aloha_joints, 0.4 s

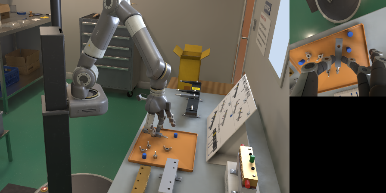R joints 16 19 -46 118 3 57 -125, 311 -381 55, 1 -1 -100, 80 60 0, 13, tips 0 -18 175, 30 102 173, 0 19 177, -30 107 171. Torso joints 673. Base. Camera -148 -1534 730, 30 87 -38, 95 -31 5
[0.282, 0.332, -0.810, 2.059, 0.058, 1.000, -2.189, 0.09, 0.000, -0.018, 0.175, 0.030, 0.102, 0.173, 0.000, 0.019, 0.177, -0.030, 0.107, 0.171, 0.673, 0.000, 0.000, 0.000]

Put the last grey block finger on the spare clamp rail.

[0.134, 0.280, -0.903, 2.077, 0.038, 0.987, -1.833, 0.00, 0.000, 0.005, 0.164, 0.030, 0.096, 0.175, 0.000, -0.018, 0.159, -0.030, 0.100, 0.174, 0.672, 0.000, 0.000, 0.000]
